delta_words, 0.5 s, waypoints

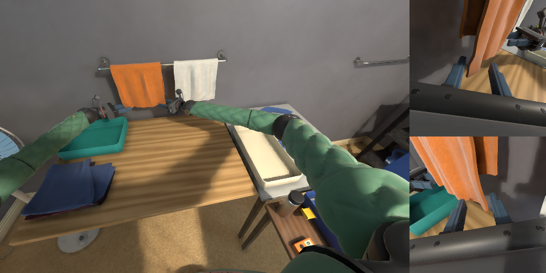R -258 512 839, -87 14 47, 47 0 88, 42. L -464 512 794, 76 14 63, 64 -1 -77, 41. Base. Camera 1493, 0 69 72, 100 0 0

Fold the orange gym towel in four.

R right 0 tipnear 1 close 18 L left 1 tipaway 0 close 18 B500500500
